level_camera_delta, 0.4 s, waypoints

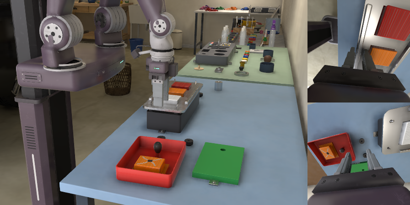R 24 339 991, -1 100 1, 31 0 95, 46. L 23 392 1273, -1 100 0, 95 1 -32, 26. Base. Camera 491, 0 33 94, 100 0 0

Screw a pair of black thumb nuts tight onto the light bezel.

R561511499500475500500 L502474503500497500500 B500500500
